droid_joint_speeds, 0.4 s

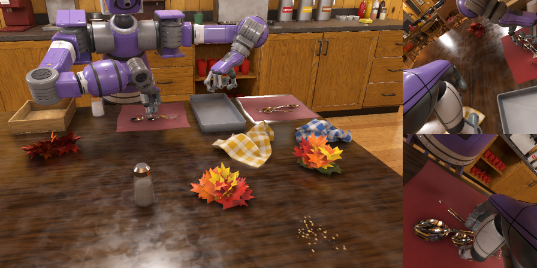R joints 107 21 -88 123 101 -69 -59, 256 62 788, 5 9 -99, -90 43 0, 37, tips 15 21 124, 24 73 125, 7 73 125, -10 40 66. L joints 120 78 -75 107 120 -76 -50, 450 279 914, 0 1 -100, -22 98 1, 32, tips 16 -14 109, 16 -79 109, 7 -44 74, -10 -40 66. Torso joints 292. Base. Camera 1417 -97 1258, -86 27 -44, 30 95 0

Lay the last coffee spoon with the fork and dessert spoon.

[0.09, -0.08, 0.08, -0.01, 0.17, -0.13, 0.01, 0.47, 0.000, 0.000, 0.000, 0.000, 0.000, 0.000, 0.000, 0.004, 0.000, 0.000, 0.000, 0.000, 0.00, 0.00, 0.00, 0.00, 0.00, 0.00, 0.00, 0.66, 0.000, 0.000, 0.000, 0.000, 0.000, 0.000, 0.000, 0.000, 0.000, 0.000, 0.000, 0.000, 0.000, 0.000, 0.000, 0.000]
